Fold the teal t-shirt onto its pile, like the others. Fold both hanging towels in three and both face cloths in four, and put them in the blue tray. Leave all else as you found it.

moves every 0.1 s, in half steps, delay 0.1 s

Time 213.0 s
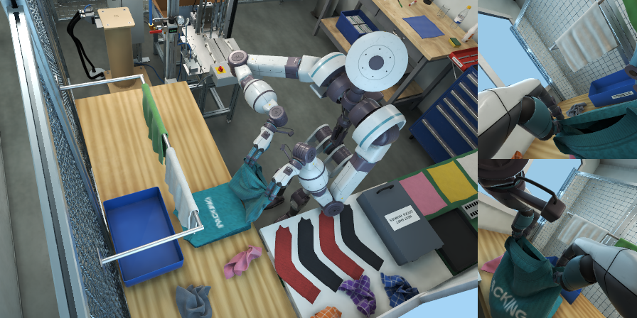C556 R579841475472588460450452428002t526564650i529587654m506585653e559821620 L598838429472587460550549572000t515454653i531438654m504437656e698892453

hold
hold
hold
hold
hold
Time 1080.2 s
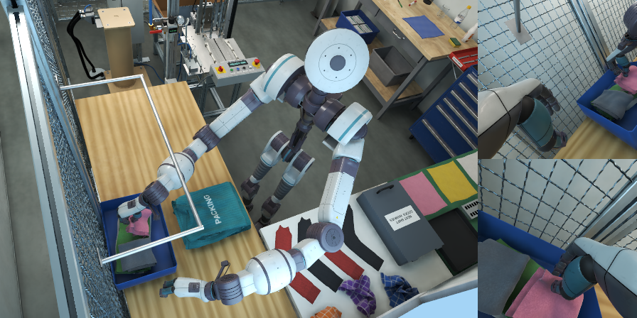C556 R443888407497600499401496484005t520543654i530569655m506569656e523856512 L501849323466594500594534500051t521477653i530406654m506407654e644810372

R512466500498500512500
R516468500498500512500
R516468502500500512500
R518468502500500510500
R518468502498500508500
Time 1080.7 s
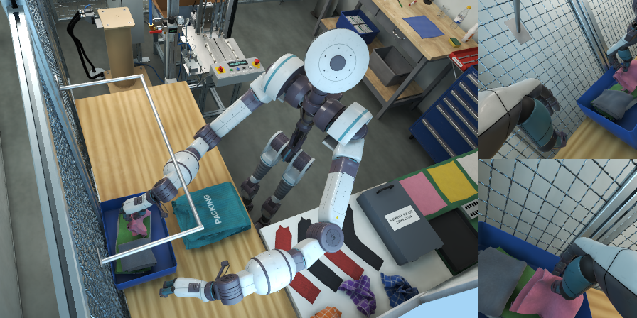C556 R446879407485599497402485484005t520544653i530570655m506569656e524859516 L501849323466594500594534500051t521477653i530406654m506407654e644810371

R522472504498500508500
R526474504500500508500
R530480504500500510500
R532484504500500510500
R536494506500500506500
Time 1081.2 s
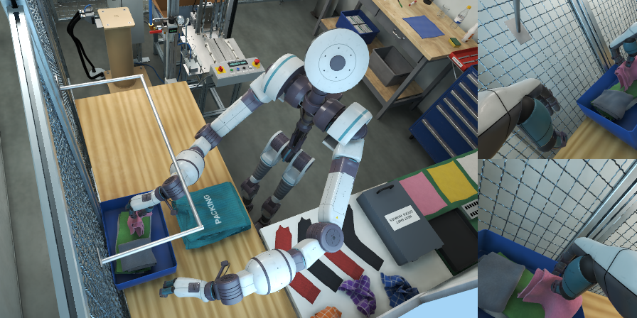C556 R452872408477597496404477484005t521544653i530570655m506569656e526861518 L501849323466594500594534500051t521477653i530406654m506407654e644810372

R534498506500500504500
R528500504e506508512
R520500504500500502500
R510500504
hold
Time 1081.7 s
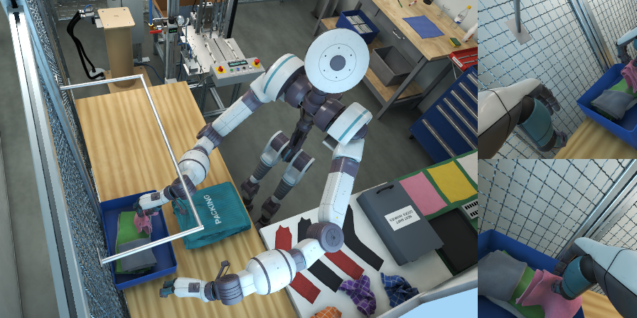C556 R459872410474596495405474484005t521544653i530570655m506569656e528864522 L501849323465594500594535500051t521477653i530406654m506407654e644810372

hold
R500498498
hold
hold
hold
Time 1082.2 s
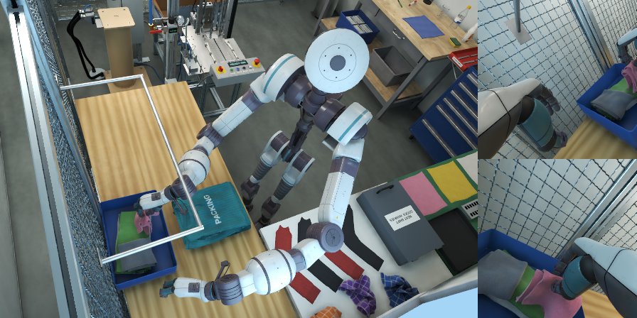C556 R460872410474597495405474484005t521544653i530570655m506569656e528864522 L501849323466594500594534500051t521477653i530406654m506407654e644810372

R500498500
hold
hold
hold
hold
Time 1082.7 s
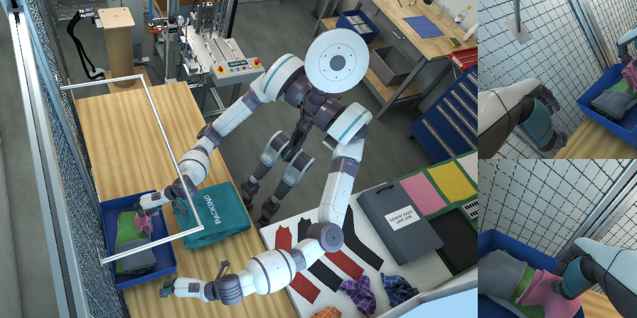C556 R460872410474597495405474484005t521544653i530570655m506569656e528864522 L501849323466594500594534500051t521477653i530406654m506407654e644810372

hold
R504500500500502496500
R506498500500504492500
R510496502502506486500
R512498502504506482500
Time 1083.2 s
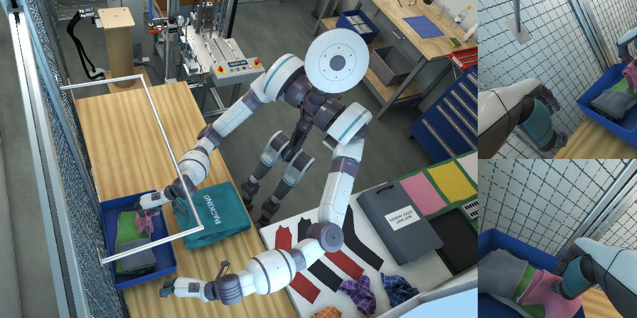C556 R461871410478597496404478486005t520544653i530570655m506569656e528864521 L501849323466594500594534500051t521477653i530406654m506407654e644810372

R514498502504506480500
R512498502502506480500
R510498502502506480500
R506500504504508480500
R508504502502508480500
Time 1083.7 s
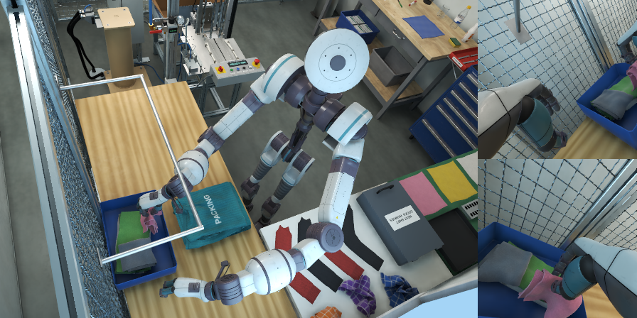C556 R464871411496600499401496491005t520544654i530569655m506569656e529863514 L501849323466594500594534500051t521477653i530406654m506407654e644810372

R508508502502508480500e486486490
R506512504502506480500e474480500
R502514504502506480500e482484496
R500518502500506482500e496492490
R498520500500504486500
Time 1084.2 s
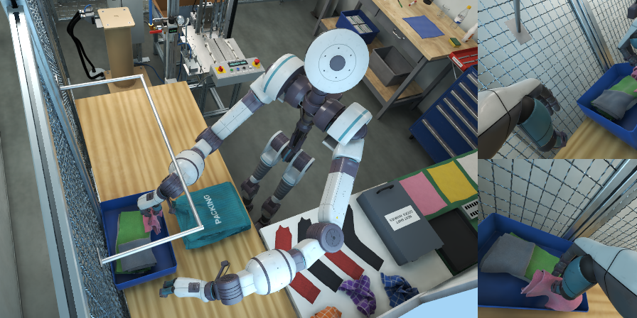C556 R467874411514599500401514497005t520543654i530569655m506569656e527859511 L501849323465594500594535500051t521477653i530406654m506407654e644810371

R494522498500502490500
R490522498500500492500
R484520498
R478516498500496498500
R474510496
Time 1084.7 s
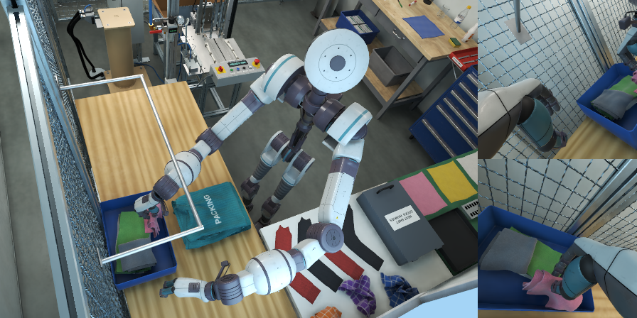C556 R465880411521598501402521498005t520543654i530568654m506569656e527858510 L501849323466594500594534500051t521477653i530406654m506407654e644810371

R474510496500496500500
R474508494500496502500
R474510494500496502500
R474510494498496500500
R476512496498496500500
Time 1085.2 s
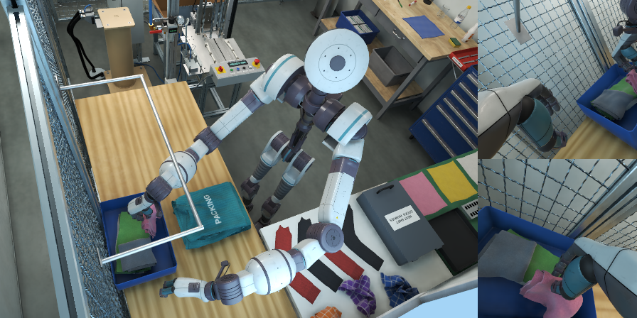C556 R457883409521598502402521494005t520543654i530569655m506569656e524855508 L501849323466594500594534500051t521477653i530406654m506407654e644810371

R476514496500494502500
R478514496500494502500
R478514496498496502500
R478516496498496502500
R480518496500494502500
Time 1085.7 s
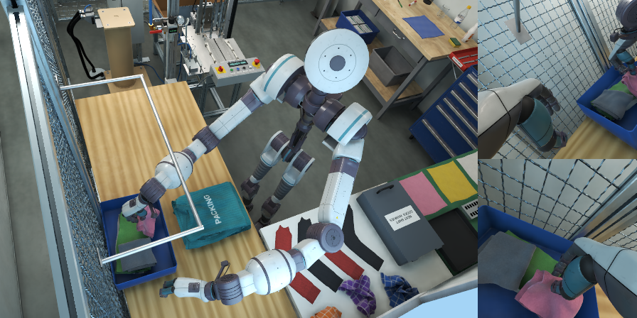C556 R451886408520598502403520489005t520543654i530569655m506568655e522853508 L501849323466594500594534500051t521477653i530406654m506407654e644810371

R480518496
R480518498498496502500
R482518498498496504500
R482522498
R482522496500498504500
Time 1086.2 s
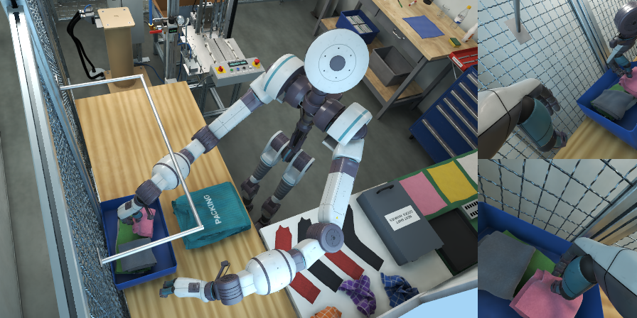C556 R446892407518598503403518485005t521543654i530569655m506568656e521852508 L501849323466594500594534500051t521477653i530406654m506407654e644810371

R484522496498498504500
R486522496498498504500
R486522498
R486520498500498504500
R488518498
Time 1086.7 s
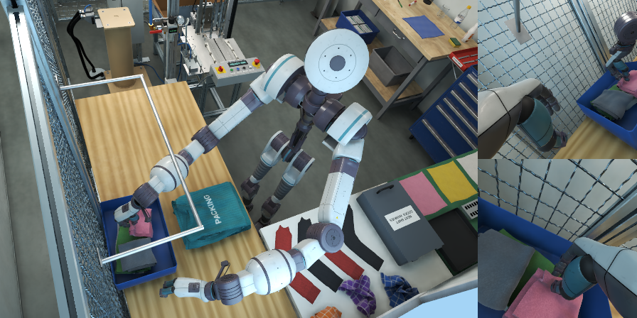C556 R442897407515599503403515484005t521543654i530569655m506568656e521851507 L501849323466594500594534500051t521477653i530406654m506407654e644810371

R492514498
R496506498
R498502500
hold
hold
hold
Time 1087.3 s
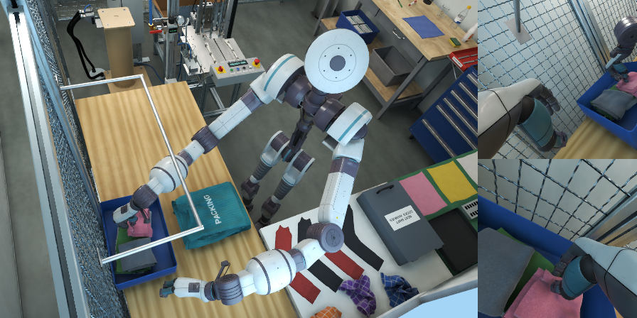C556 R440900406514599503402514483005t521543654i530569655m506568656e521851506 L501849323466594500594534500051t521477653i530406654m506407654e644810371

Rt502515495i499493497m500497497
Rt501499498i500507499m500509498
Rt501488499i500516500m500513499
Rt501486500i500516500m500516500
Rt500486500i500513500m500512500
Rt500494500i500504500m500506500
Rt500499500m500501500
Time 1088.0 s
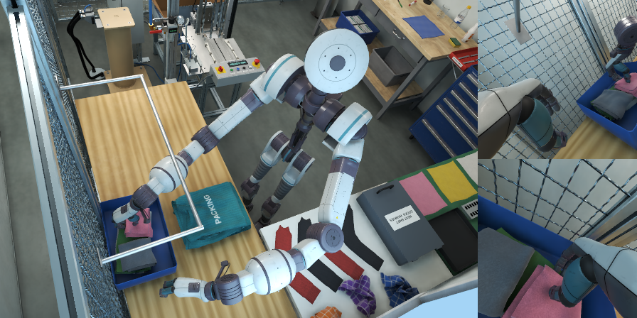C556 R440900406514599503402514483035t521530653i530586654m506586654e521851506 L501849323466594500594534500051t521477653i530406654m506407654e644810371

hold
Rt500502500
Rt500505500i500498500
R498500500t500508499i500496499m500498499
R496500498
R496498498
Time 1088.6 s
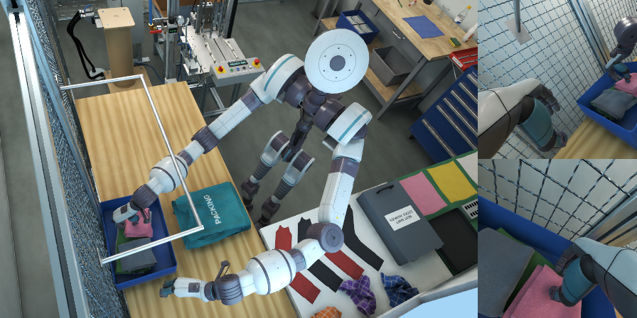C556 R440900406514599503402514483030t521535652i530584654m506586654e521851506 L501849323466594500594534500051t521477653i530406654m506407654e644810371

R496498498t500500501m500499500
R494498500t500498501i500501501
R494498500
R496498500
R496500498m500499501
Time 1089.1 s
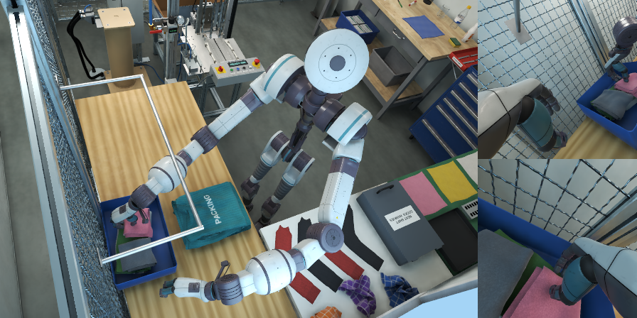C556 R439899406514599503402514483029t521535653i530584654m506584654e520850505 L501849323466594500594534500051t521477653i530406654m506407654e644810371

R496500498t500496500i500501500m500501501
R496498500t500495500i500502500m500502500
R496500500m500502500
R494500500
hold
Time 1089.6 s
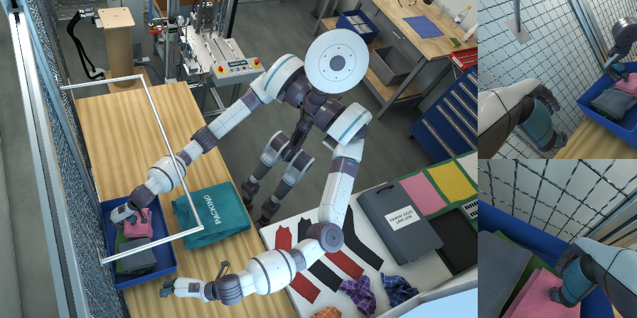C556 R438899406514599503402514483035t521530653i530586655m506586654e520849505 L501849323466594500594534500051t521477653i530406654m506407654e644810371

hold
hold
R500492500498500504500
R500482500498498508500
R500470500498496512500
R502460502496494514500e494508526
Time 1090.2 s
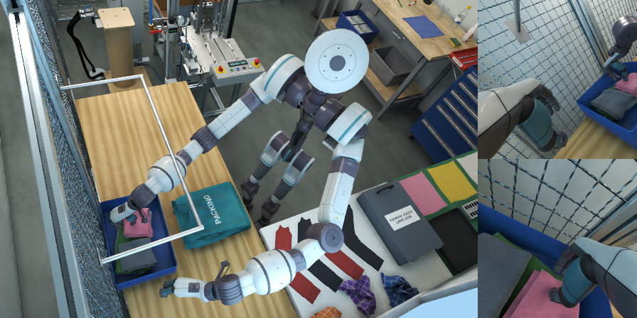C556 R437897406511599502402511482036t521530653i530586655m506586654e520850506 L501849323466594500594534500051t521477653i530406654m506407654e644810371

R506458504496494516500e494512532
R508458506496492516500
R512464506496492514500
R514460506496494514500
R518460506496494514500
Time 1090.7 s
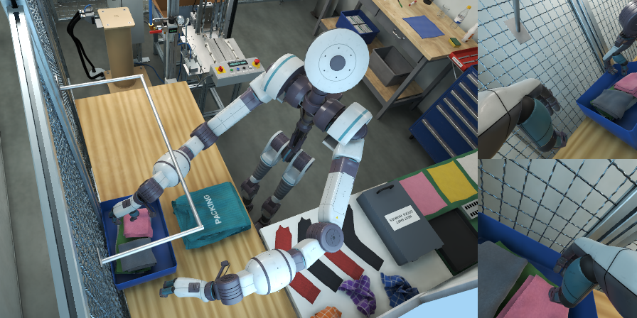C556 R438887407497600499403497476036t521530653i530586655m506586654e519854514 L501849323466594500594534500051t521477653i530406654m506407654e644810371

R516464510498494512500
R512470508498496508500
R508476504498496506500
R504490502
hold
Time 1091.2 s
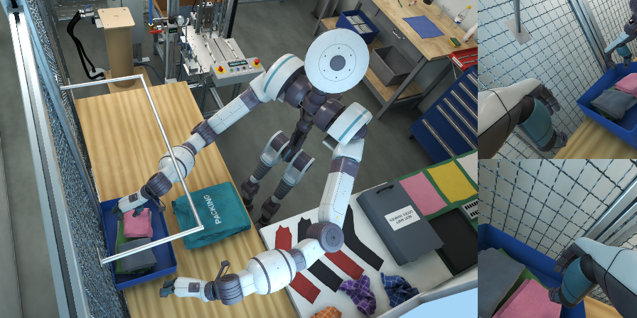C556 R441877408487599495405486472036t521530653i530586655m506586654e520857520 L501849323465594500594535500051t521477653i530406654m506407654e644810371

R500500500
hold
hold
hold
R508486504500498502500t500497500i500503500m500504500 L508500508t500504500i500497500m500496500
